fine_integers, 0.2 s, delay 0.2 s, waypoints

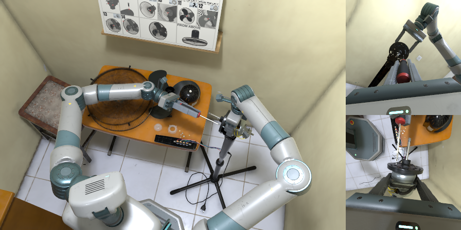R 640 -181 984, 0 -2 -100, 100 -2 0, 81. L 611 -10 985, 1 -100 3, -69 1 73, 30. Base. Camera 37 -262 2259, 36 24 -90, 50 -87 -3
63969,-18088,98391,22304,21935,-225,8148,61144,-1043,98476,14673,-5778,6059,3011,0,0,0

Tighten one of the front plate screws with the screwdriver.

63950,-18020,98409,22275,21905,-271,7145,61057,-1820,98569,14459,-6632,6932,2014,-2,-4,4
